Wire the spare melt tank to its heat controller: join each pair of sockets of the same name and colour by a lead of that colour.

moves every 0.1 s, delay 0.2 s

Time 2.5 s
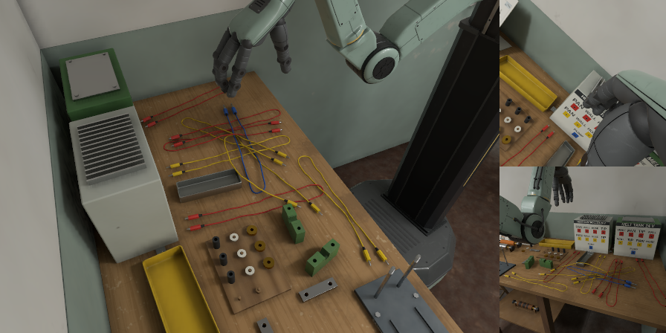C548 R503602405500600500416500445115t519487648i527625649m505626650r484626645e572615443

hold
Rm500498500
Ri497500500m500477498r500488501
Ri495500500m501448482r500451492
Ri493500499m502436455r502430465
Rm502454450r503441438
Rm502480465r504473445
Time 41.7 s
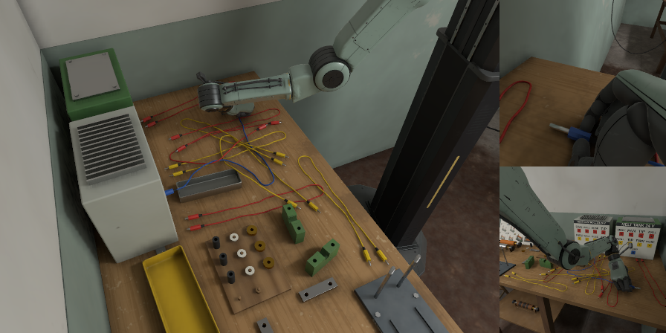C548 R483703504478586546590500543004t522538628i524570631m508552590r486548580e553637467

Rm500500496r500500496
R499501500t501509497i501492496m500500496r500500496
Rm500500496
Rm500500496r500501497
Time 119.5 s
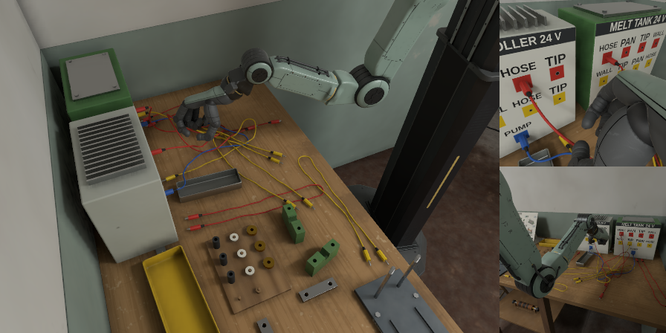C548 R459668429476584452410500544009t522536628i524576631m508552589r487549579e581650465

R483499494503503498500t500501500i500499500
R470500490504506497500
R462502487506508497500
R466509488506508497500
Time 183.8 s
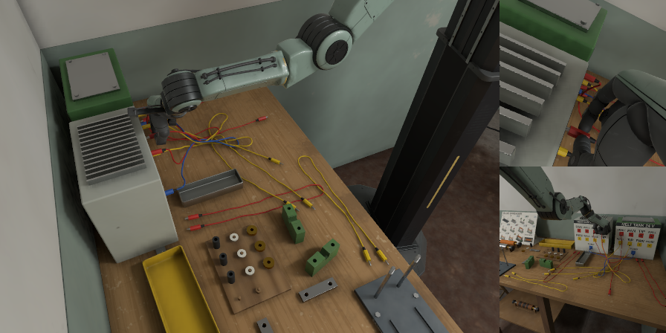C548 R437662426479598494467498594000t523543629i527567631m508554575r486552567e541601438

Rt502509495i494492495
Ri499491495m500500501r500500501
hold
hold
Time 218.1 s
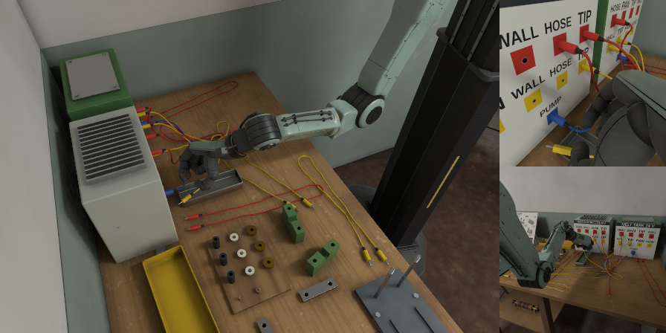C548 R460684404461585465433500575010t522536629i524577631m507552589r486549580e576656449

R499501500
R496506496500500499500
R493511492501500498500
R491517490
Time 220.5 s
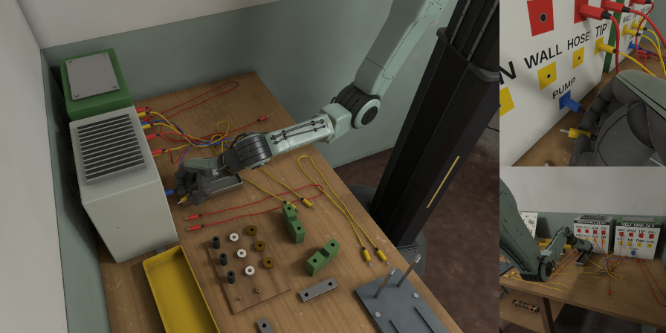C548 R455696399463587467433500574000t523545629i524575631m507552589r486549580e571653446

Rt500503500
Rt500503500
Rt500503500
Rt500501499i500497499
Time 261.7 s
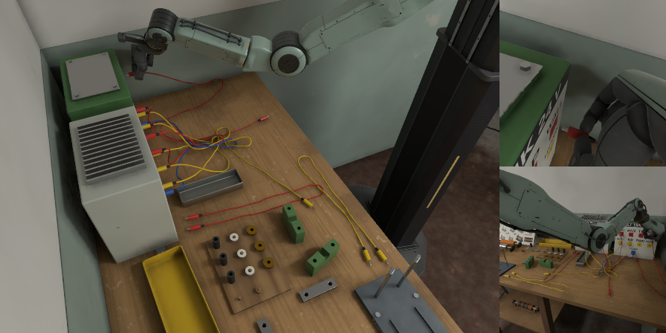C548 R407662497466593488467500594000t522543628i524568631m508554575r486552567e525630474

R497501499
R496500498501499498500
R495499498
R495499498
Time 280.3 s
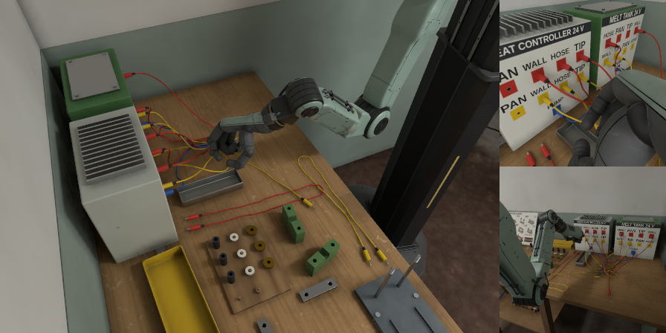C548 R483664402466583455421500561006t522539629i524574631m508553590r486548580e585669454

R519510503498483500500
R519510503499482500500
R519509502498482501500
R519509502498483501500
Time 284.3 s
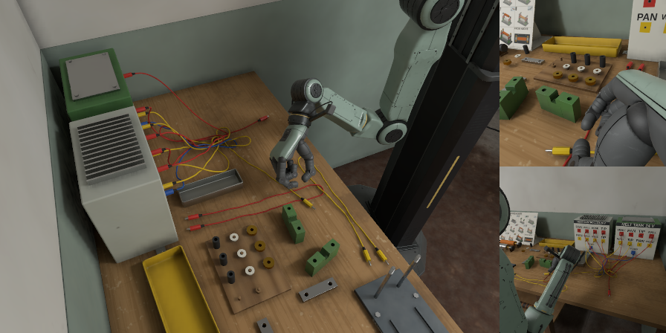C548 R533690407534577446415500447006t522539629i524574631m508553590r486548580e609694471

hold
R502503496503500502500
R505507492506500504500
R508511487509500506500
R509514485511500507500
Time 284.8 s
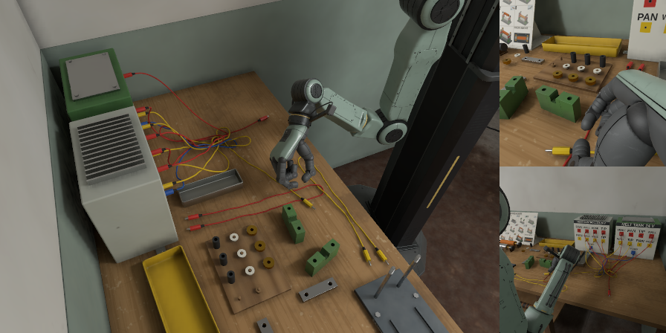C548 R534691406532579449415500447006t522539629i524574631m508553590r486548580e610693471

R507516488508500505500
R504518493505500503500
R502515497
R501511499
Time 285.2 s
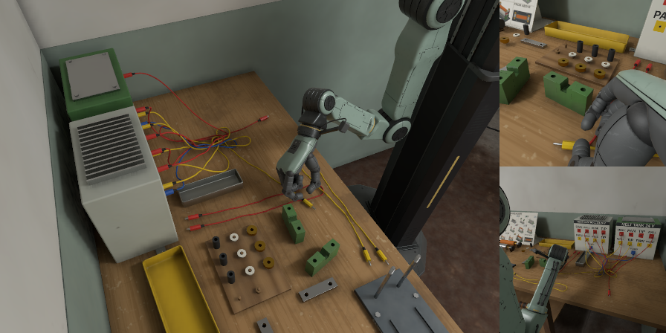C548 R537698401526588460415500447006t522539629i524574631m508553590r486548580e614693473

R500509500
R500507500
R500504500500500501500
hold
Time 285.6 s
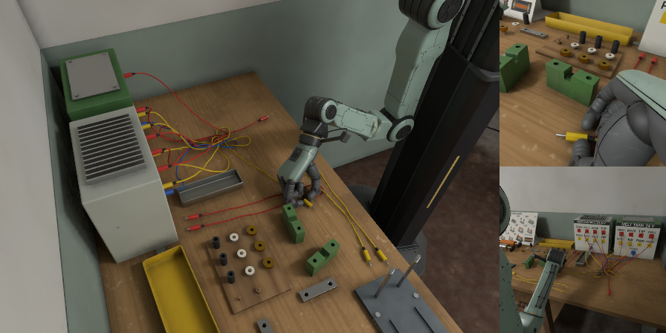C548 R537703400525589461415500447006t523539628i524574631m508553590r486548580e616693474

Rt499500501
hold
Ri500498500
Rt499503501i501495500
Ri501495500
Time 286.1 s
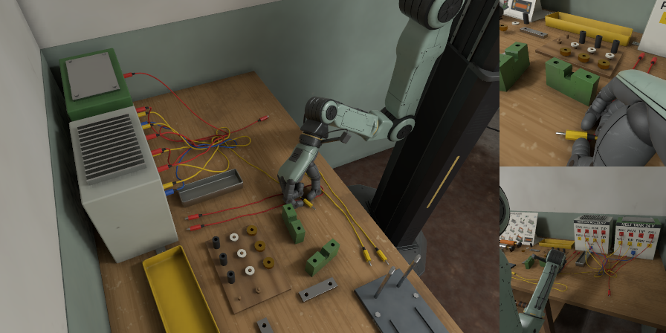C548 R537703400524589461415500447005t523539628i524574631m508553590r486548580e616693474

Rt499499501i501495500
Ri500495500
Ri500495500
Rt499500500i500499499
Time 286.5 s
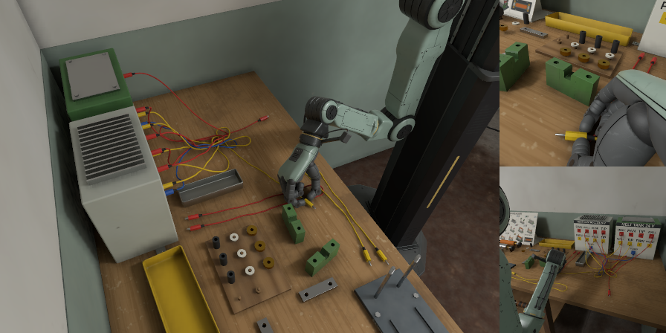C548 R537703400524589461415500447002t523539628i525568631m508553590r486548580e616693474

Rt500505500i501496498m500500498r500500499
Rt500508498i501493496m500499496r500500496
Rt500510497i501492495
Rm500500496r500500496
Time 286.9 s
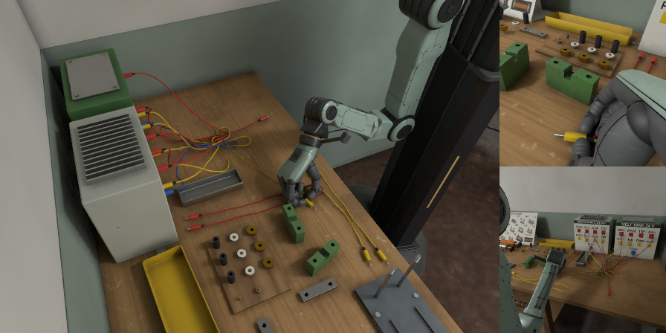C548 R537703400524589461415500447001t523539628i525565630m508553589r486548579e616693474

Rm500500496r500500497
Rm500500496r500500497
Rm500500496r500501497
Rm500500496r500501497
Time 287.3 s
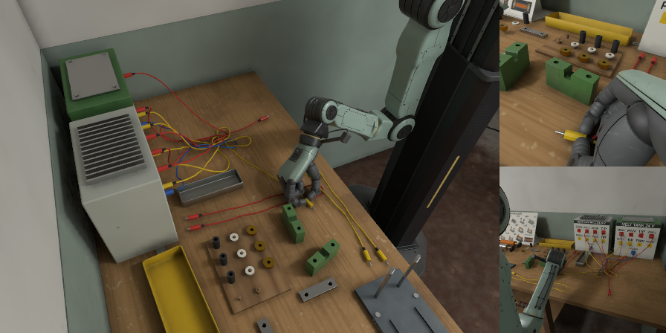C548 R537703400524589461415500447000t524540628i525565630m508552583r486548574e616693474

R499502499t500512496i502491495m500500496r500501497
R497496501t501517492i503486491m500501497r500501497
R494487504499502499500t501519491i503484490m500501498
R487475511498506499500t501518491i503484490m500501498r500501498
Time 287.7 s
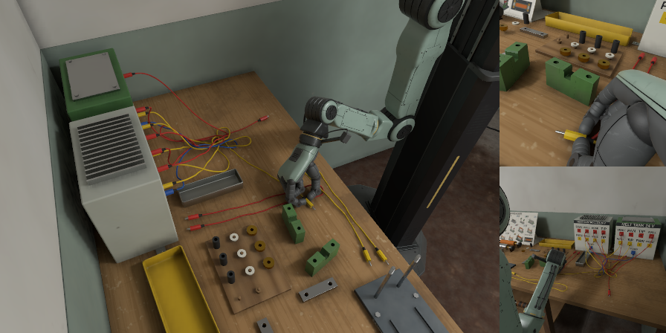C548 R537702401524589461415500447000t524541628i525565630m508553578r486550570e615693474

R481468519498509499500t500513494i502487493m500501498r500501498
R476465523497510499500t500510496i501490495m500501498r500501498
R473466525497512499500t500512495i501488493r500501499
R469473528499514499500t501514493i502487492
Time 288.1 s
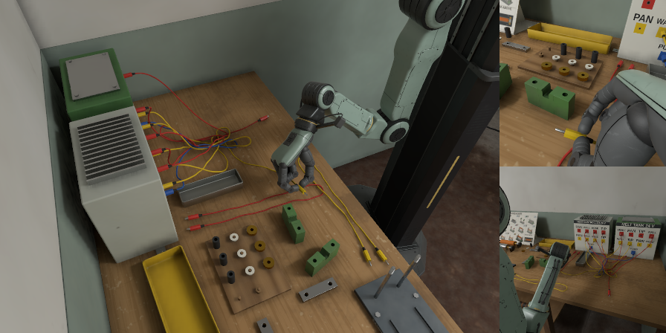C548 R530691406521587456410500456000t523541629i526565631m508554576r486551568e611693472

R467479530500516499500t501516492i503485491
R467486531501517499500t502518490i504484489
R466491532502517500500t502519490i504482488
R466494532503517500500t502519489m500500501
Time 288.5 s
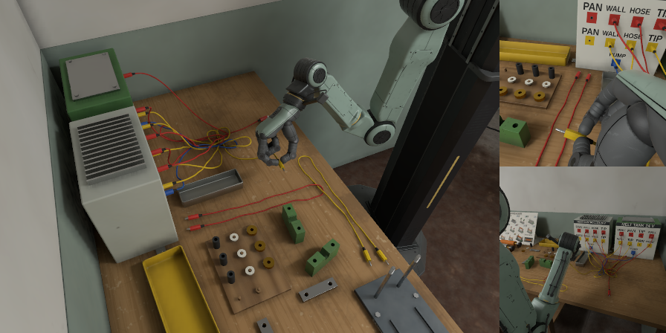C548 R516680419512586450403500477000t523541629i525565631m508554575r486552567e599693469

R467495531503518500500
R467495531502518500500
R466494531502518500500
R466494530503518500500
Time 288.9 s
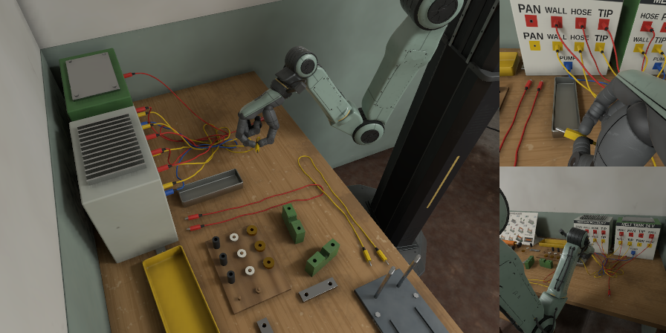C548 R501677433499587451400501503000t523542629i525565631m508554576r486552567e591692469

R466494530503518501500
R466494531502518501500
R466494531502518500500
R465494532502518500500
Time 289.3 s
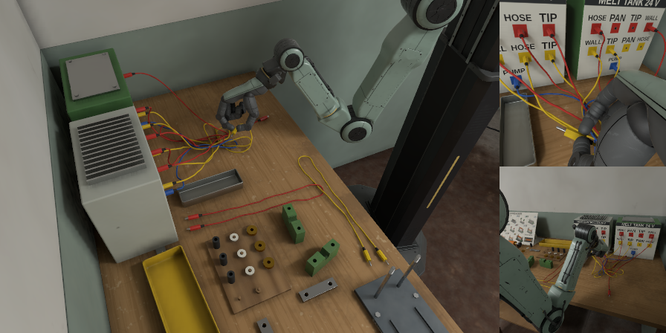C548 R485675446487588455405501530000t523542629i525565631m508554576r486552567e581690469

R463494533502517500500
R463494533502517500500
R463494533501517501500
R463494533501517501500
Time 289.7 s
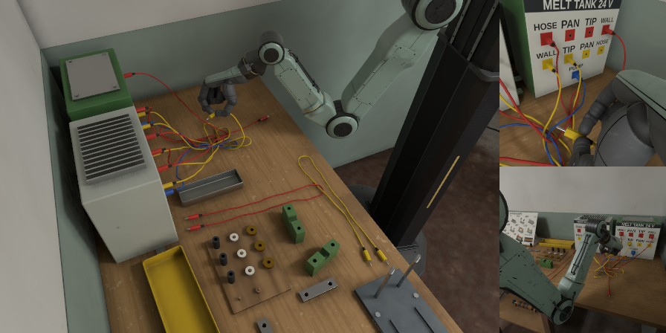C548 R469672461477589462416501553000t523542629i525565631m508554576r486552567e570686470

R463494534501517500500
R463494534501517500500
R463494533501518500500
R463494532501518500500
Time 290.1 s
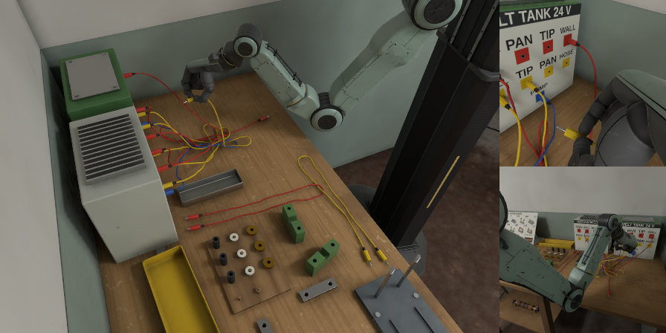C548 R452669476468590469432501573000t523542629i525565631m508554576r486552567e557680472

R463494532501517501500
R461496531501516501500
R459500528501515500500
R458509519501511500500
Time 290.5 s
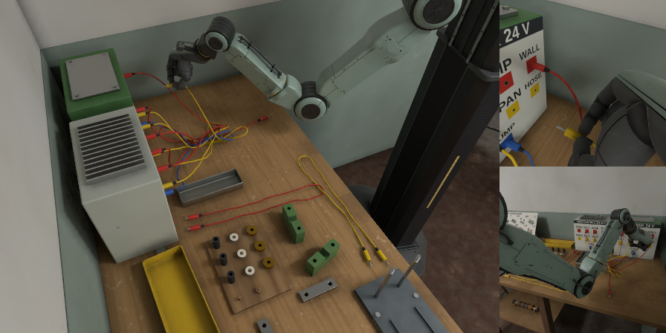C548 R435667491462590478453501588000t523542629i525565631m508554576r486552567e544671474

R458517510501507501500
R463521502502504501500
R469521497501502501500t502520489i504481487
R477517496
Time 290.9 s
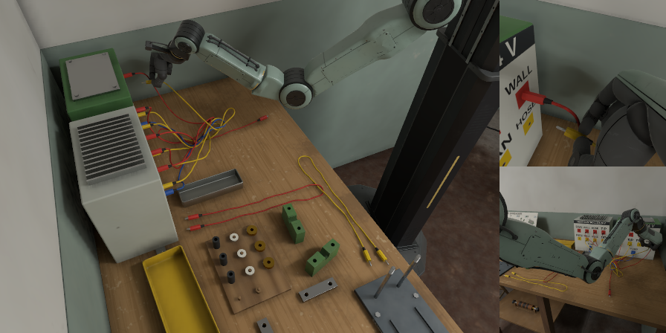C548 R415673499459590485467501594000t523542629i525565631m508554576r486552567e531658475

R485512497
R492506498
Rt501517492i503484490m500500499
Rt501513494i502487493m500500498r500501499
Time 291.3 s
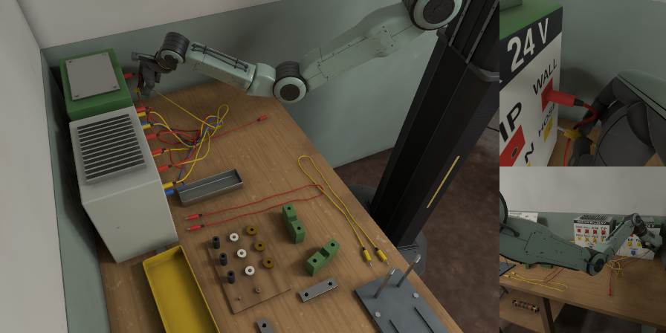C548 R408678498459590485467501595000t523542629i525565631m508554576r486552567e528654475

Rt501510495i502490494m500500499
Ri500489494
Rt501511495r500500501
hold
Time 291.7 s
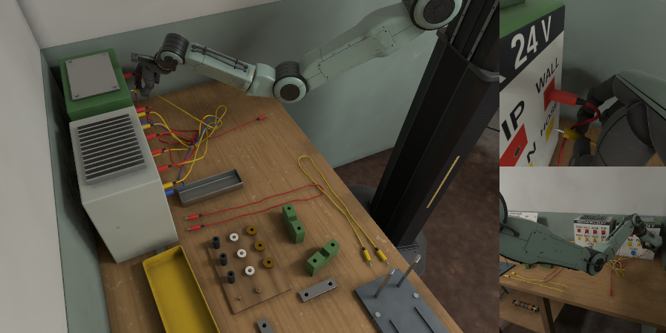C548 R408678498459590485467500594000t522542629i528565632m508554575r486552566e527654475

hold
hold
hold
hold
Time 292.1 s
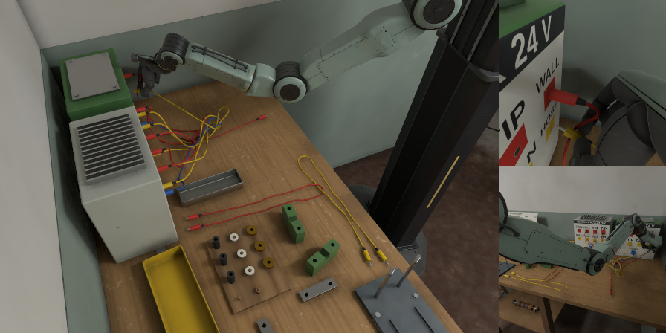C548 R408678498458590485467500594000t522542629i525565632m508554575r486552567e527654475

hold
hold
hold
hold
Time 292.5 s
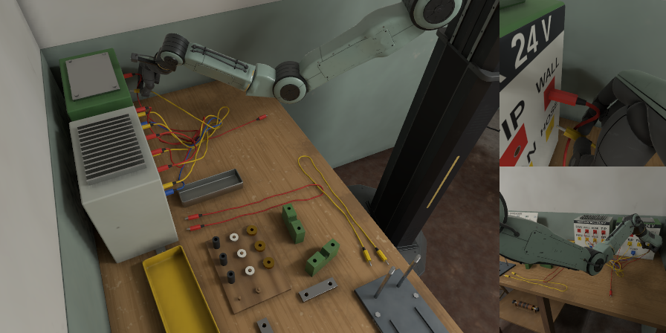C548 R408678498459590485467500594000t522542629i525565632m508554575r486552567e527654475

hold
hold
hold
hold
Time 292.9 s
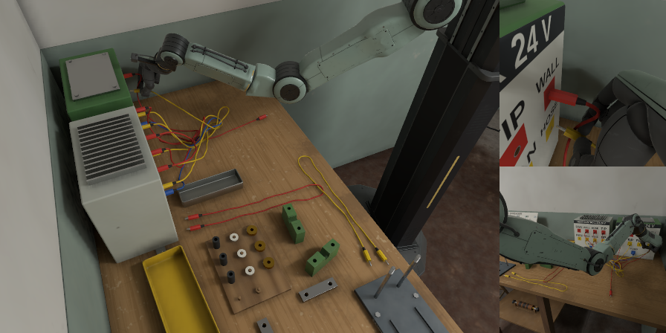C548 R408678498459590485467500594000t522542629i525565632m508554575r486552567e527654475

hold
hold
R500500500500500497500
R500500500500499495500
R499499501500498493500
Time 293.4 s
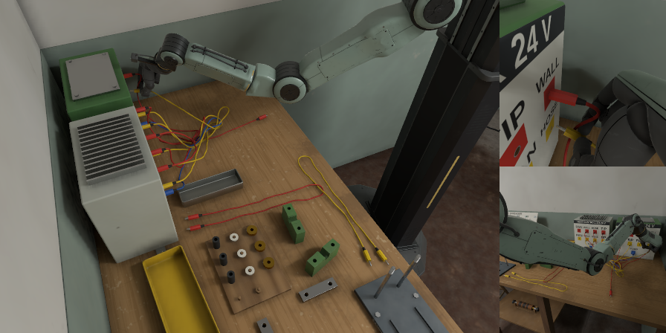C548 R408678498459590485467500594000t522542629i525565632m508554575r486552567e527654475

R499499501499497491500
R499499501499497490500t501512494i502488493m500500501
R500499501499498490500t502511495i502489494
R499499501499498491500i502488493
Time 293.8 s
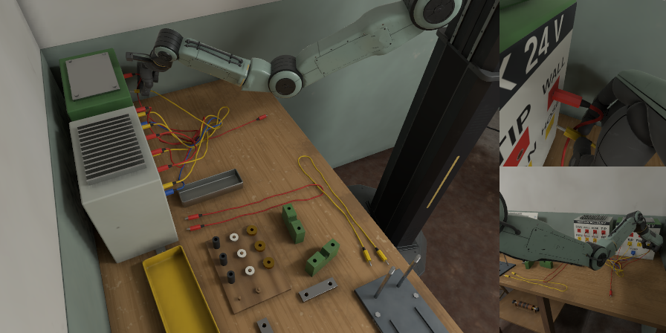C548 R408678498469594484465504593000t522542629i525565632m508554575r486552567e523648475

R499499501499497491500t501512494
R500499501499498493500t501511495i500489493
R500499501500499496500
R500500500500499498500
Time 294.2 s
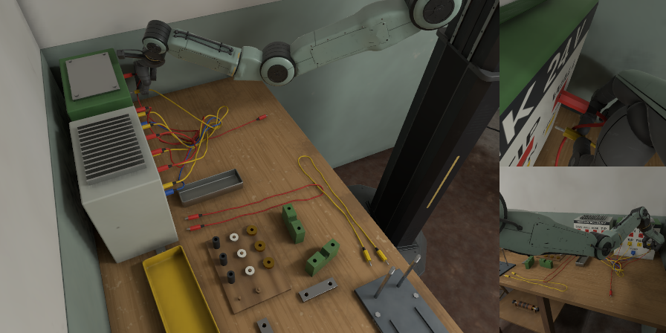C548 R408678498483597482462511592000t522542630i527565632m508555576r486552567e517638477

hold
hold
hold
R499500500500499501500t501510495i502490494
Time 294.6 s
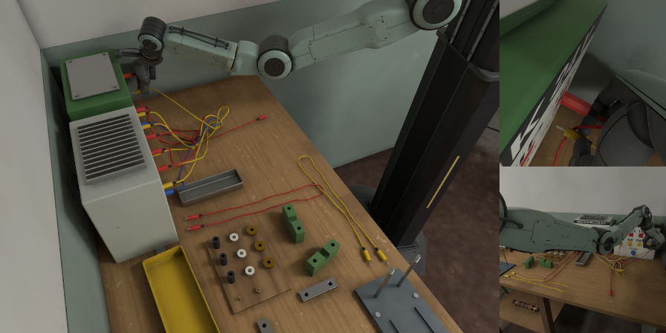C548 R409678498488597481462513591000t522542630i525565632m508555576r486552567e516635477

R498499500499499503500
R496500499499499502500i502491495
R495500498t501509496
R494499497
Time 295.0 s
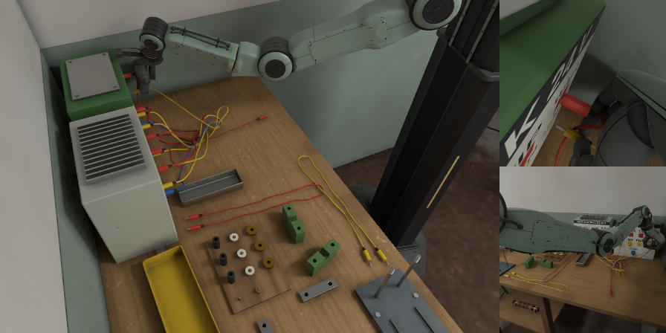C548 R408678498485597480460513591000t522541630i525565632m508555576r486552567e516636477

R494500497
hold
hold
Rt502511495i502489493r500499500
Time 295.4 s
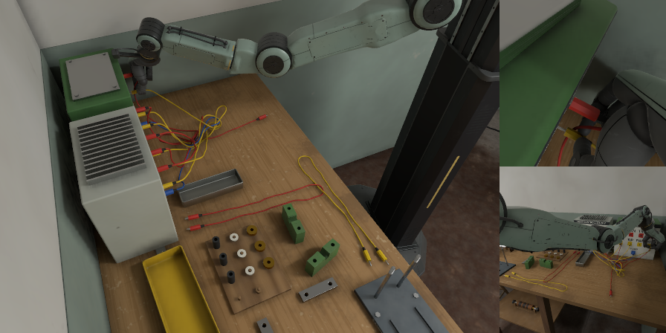C548 R406678497486597480460513591000t522542630i525565632m508554576r486552567e515633477

R499500499t502512494
R499500499500500501500t502513494i502487492
R499500499499500503500t502512494i502488492
R499500499498500504500t501511495i501489493
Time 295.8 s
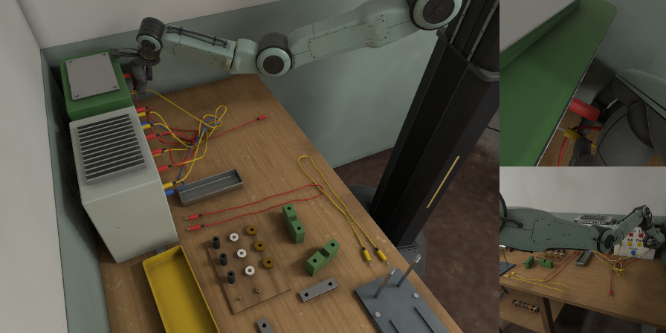C548 R406678497485597480460513591000t522542630i526565632m508554576r486552567e515633477

R499500499497500506500t501510495
R499499499497500506500i500490494
R500500499499500502500t502509496i501491495
R499500500501500498500
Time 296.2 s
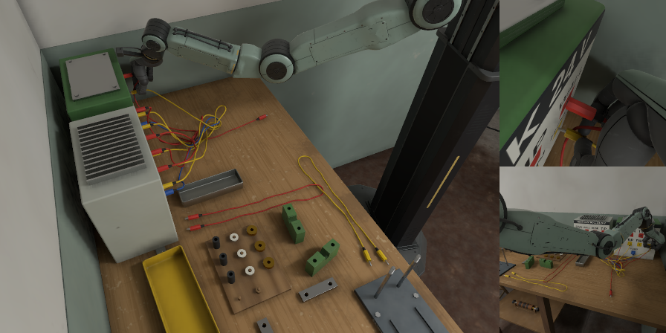C548 R405678497478595477459513590000t521542630i525565632m508554576r486552567e517638478

R499499500t502508496
Ri502492495
hold
hold
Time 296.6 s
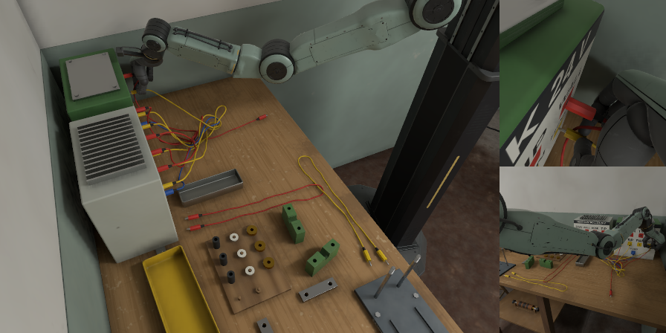C548 R405678497479595477459513590000t521541630i525565633m508554576r486552567e518638478

hold
hold
hold
hold
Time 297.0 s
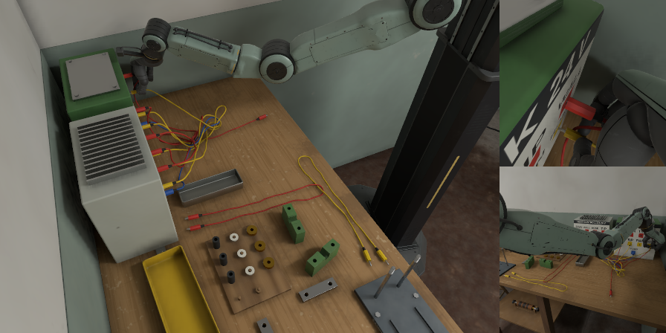C548 R405678497479595477459513590000t522541630i525565632m508554576r486552567e518638478

R499500499t501510496i501490494m500499501r500500501
Rt503518491i503483489m500499502r500499502
R499500499t504526485i505476482
R499500499t505527483i506475480
R497500498m500500499r500501499
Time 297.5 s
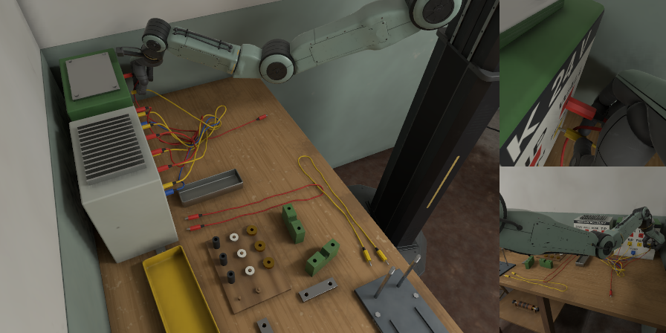C548 R405678497479595477459513590000t521542630i525565633m508554577r486551568e518638478

R495500497
R493500497
R493500497
R492499496
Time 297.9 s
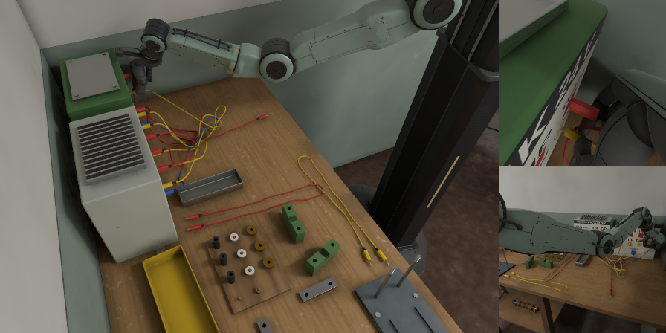C548 R405678496479595477459513590000t522542630i525565633m508554577r486552568e517637477

R491499495
R490499494
R489499494
R488499493
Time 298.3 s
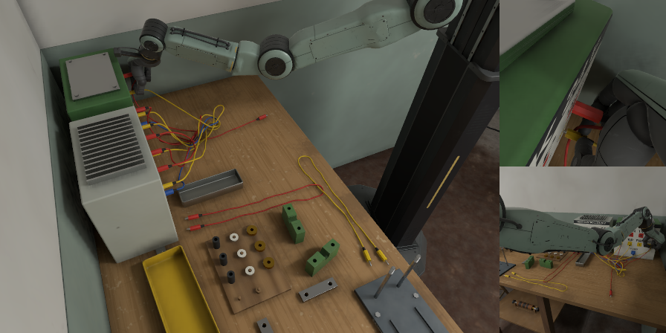C548 R403678497479595477460513591000t520542629i525565633m508553577r486552568e516635477

R488499493
hold
hold
hold
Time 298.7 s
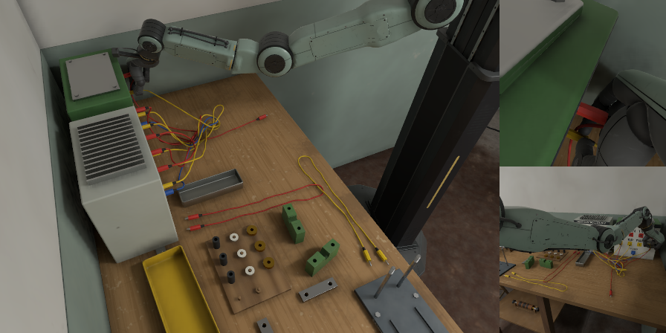C548 R402678496479595477460513591000t519542629i525565632m508554577r486552568e515633477

R489500494
R488500493
hold
hold
R494500496
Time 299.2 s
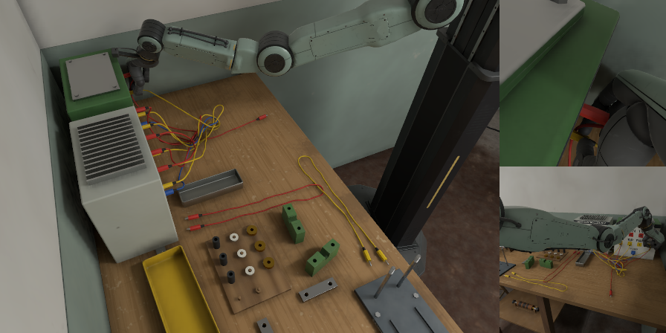C548 R402678496479595477460513591000t518543629i525565632m508554577r486552568e515632477

R499500499
R500500500
R501500500
hold
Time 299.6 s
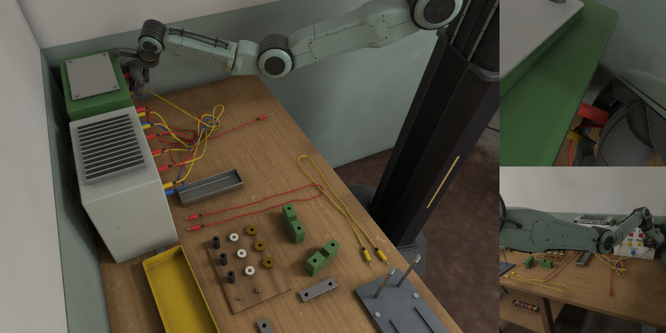C548 R402678496478595477460513591000t518543629i525565632m508554577r486552568e516634477

hold
R501498500t506525485i505476482m500501499r500500499
R503496501t505518489i503484487m500500502r500499502
R508488503t504505496i501499494m500499508r500499506
